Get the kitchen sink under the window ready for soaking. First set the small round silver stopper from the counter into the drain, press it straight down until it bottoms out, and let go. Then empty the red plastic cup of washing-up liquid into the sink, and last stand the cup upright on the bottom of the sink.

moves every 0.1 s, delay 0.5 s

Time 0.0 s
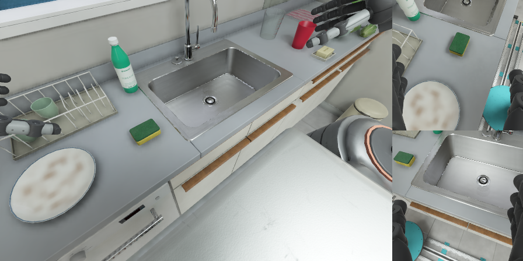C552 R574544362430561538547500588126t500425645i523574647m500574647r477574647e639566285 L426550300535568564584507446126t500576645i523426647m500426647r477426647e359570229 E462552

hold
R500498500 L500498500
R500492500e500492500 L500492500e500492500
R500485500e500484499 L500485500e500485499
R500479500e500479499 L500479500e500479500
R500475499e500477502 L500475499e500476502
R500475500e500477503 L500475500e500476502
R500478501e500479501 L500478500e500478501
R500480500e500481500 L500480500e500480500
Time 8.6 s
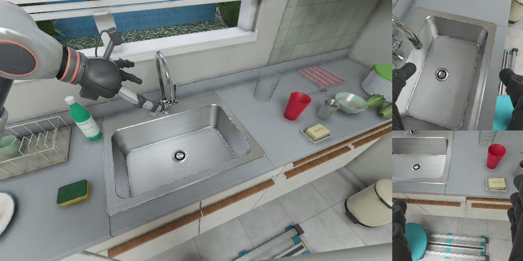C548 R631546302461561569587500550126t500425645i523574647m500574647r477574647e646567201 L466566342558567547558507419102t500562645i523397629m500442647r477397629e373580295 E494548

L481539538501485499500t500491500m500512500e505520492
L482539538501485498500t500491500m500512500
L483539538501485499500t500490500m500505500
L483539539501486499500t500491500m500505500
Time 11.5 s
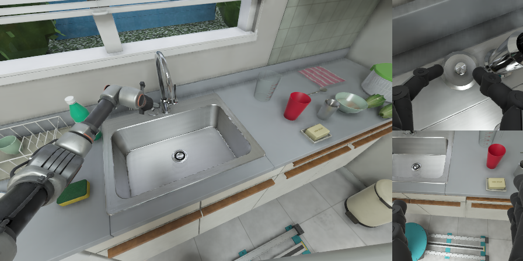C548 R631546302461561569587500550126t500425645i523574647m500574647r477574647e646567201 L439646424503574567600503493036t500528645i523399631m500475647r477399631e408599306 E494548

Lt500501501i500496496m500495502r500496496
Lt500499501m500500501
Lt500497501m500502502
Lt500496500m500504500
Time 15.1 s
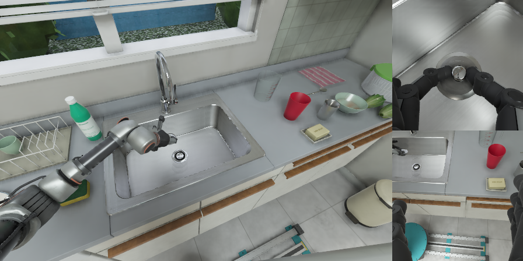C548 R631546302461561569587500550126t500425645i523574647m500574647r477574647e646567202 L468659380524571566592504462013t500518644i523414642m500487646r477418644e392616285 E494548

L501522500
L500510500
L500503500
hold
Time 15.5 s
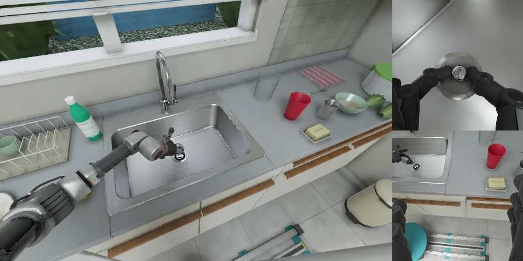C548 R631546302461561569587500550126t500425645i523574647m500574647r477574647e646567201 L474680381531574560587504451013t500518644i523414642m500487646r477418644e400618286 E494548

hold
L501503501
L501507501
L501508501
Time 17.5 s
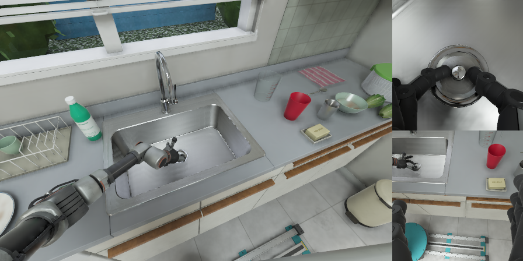C548 R631546302461561569587500550126t500425645i523574647m500574647r477574647e646567201 L475695381531574559586504450020t500521645i523414642m500484646r477418644e407621287 E494548

L501496500t500496500m500504500
Lt500496500m500504500
L500501500t500496500m500504500
Lt500496500m500504500
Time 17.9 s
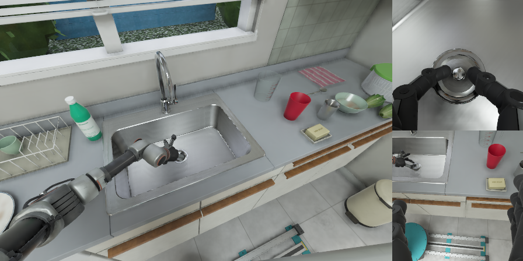C548 R631546302461561569587500550126t500425645i523574647m500574647r477574647e646567201 L475690381531574559586504450017t500520645i523401632m500485646r477401632e405620287 E494548

L500503500t500496500m500504500
L500504500t500496500m500504500
L500504500t500496500m500504500
L500504500t500496500
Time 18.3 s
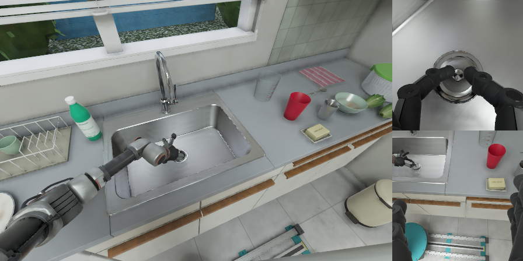C548 R631546302461561569587500550126t500425645i523574647m500574647r477574647e646567201 L475688381531574559586504450009t500516644i523398629m500490646r477398630e404620287 E494548

L500505500t500496500
L500506500t500496500m500501500
L500507500t500498499m500505498
L500510500t500492496i500504503m500516492r500502502
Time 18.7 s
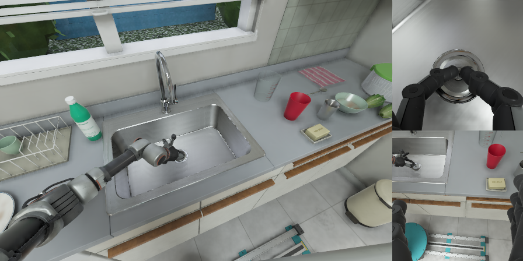C548 R631546302461561569587500550126t500425645i523574647m500574647r477574647e646567201 L475689381531574559586504450000t500512644i523398629m500494646r477398630e404620287 E494548

L499513500t500485492i500506505m500527484r500505504
L498515500t500480489i500506505m500534477r500507506
L497518500i500506505r500506505
L496520500i500506505r500506505
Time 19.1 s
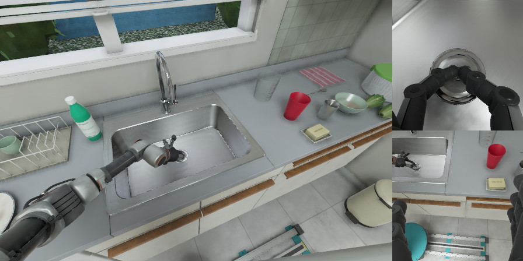C548 R631546302461561569587500550126t500425645i523574647m500574647r477574647e646567202 L475691381532574559586503450000t500509645i523398629m500494647r477398630e405620287 E494548

L496522500i500507505r500507505
Li500507504
Li500505503
Li500506504r500503502
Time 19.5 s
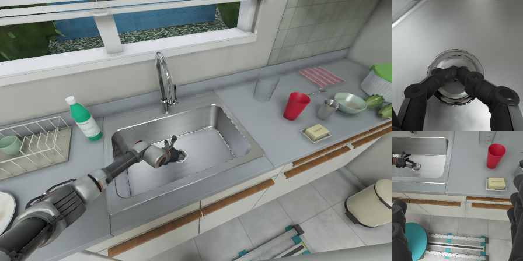C548 R631546302461561569587500550126t500425645i523574647m500574647r477574647e646567203 L476691382533573560586503449000t500506643i523403634m500495646r477403634e406621288 E494548

Li500507504r500504502
R499502507t500502500i500498500m500498500r500498500 Li500505503
R498506513500501500500t500502501i500499500m500499500r500499500 L496518500i500502501r500503502e506505498
R497512521500503500500t500510504i500495502m500495502r500495502 L496514500t500483491m500532479r500503501
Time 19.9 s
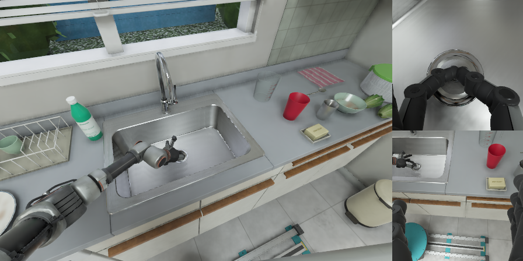C548 R631546302461560569587500550126t500425645i523574647m500574647r477574647e646567203 L476692383533572561586503449000t500506642i523412640m500495646r477410639e406621289 E494548

R496521531500506500500t500503500i500497500m500497500r500497500 L497506500t500494496i500495497m500519488r500498498
R495529539501508500500t500507502i500496501m500496501r500496501 L496498500t500516502i500486491m500490499r500490493
R494534543501509500500t500515503i500492502m500492502r500492502 L496486499t500531503i500485490m500473501r500487491
R493536543502510500500t500498498i500502499m500502499r500502499 L498474497i500488492m500471502r500487491
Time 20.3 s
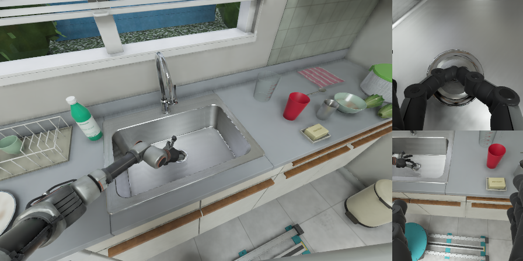C548 R631546303461560569587500550126t500426645i523572647m500572647r477572647e646567203 L476691383533572561586503449000t500506642i523418644m500495646r477414642e406621289 E494548

R494537543502510500500t500503500i500498500m500498500r500498500e507496515 L494465491500500499500t500522501i500492493m500475501r500491493
R494538544502511500500t500492496i500503498m500503498r500503498e509495520 L489461484501500498500i500495495m500486500r500494495
R493538546502511500500t500500499i500499500m500499500r500499500e510492525 L485461478501500498500
R493537546502510500500t500494498i500502499m500502499r500502499e511488529 L482463475501499498500i500498498
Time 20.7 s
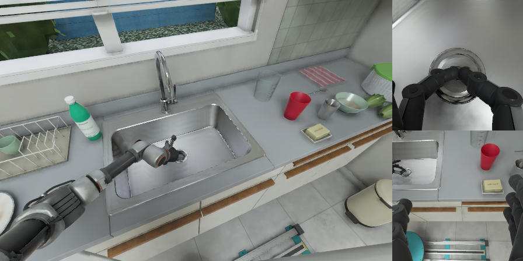C548 R630556315467560573591500541118t500432647i523568648m500568648r477568648e647567203 L475690380532574559586503450002t500513643i523409638m500493645r477410638e405621286 E494548

R493538545502510500500t500496499i500502499m500502499r500502499e511486534 L480464474501497498500
R494539545501511500500e511488540 L478464474501494498500
R494538545501511500500t500498499e509489547 L477464475501491498500i500497498
R494537546501510500500 L476466475501489499500
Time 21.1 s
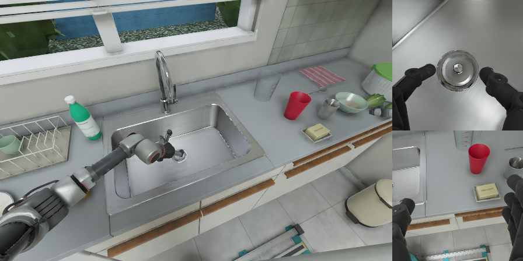C548 R627572335478558578596499527115t500434647i523567648m500567648r477567648e650565210 L472674376532573560587503450056t500538645i523402633m500464647r477399630e396619284 E494548

R495537547501510500500 L474466476500488499500i500496497
R496537548500510500500 L474466477500487499500i500496496
R497535548500509500500 L475468478500486500500
R498534548499508500500 L477471480501487500500i500497497
